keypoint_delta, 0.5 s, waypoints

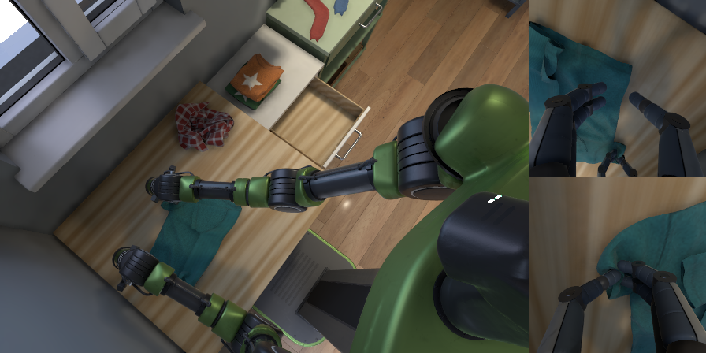R -302 1139 260, 2 100 0, 93 -2 -36, 0, tips 0 -4 140, 12 8 144, -12 8 144. L -355 1090 36, 1 100 0, -95 2 31, 31, tips 0 25 145, 12 -24 146, -12 -24 147. Base. Camera 1918, 3 96 28, 100 -3 0

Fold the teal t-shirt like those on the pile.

R514465493497499500497499500t500515492i500485493m500486494 L500500500496500501505500498t500500500i500501500m500500500 B499500500
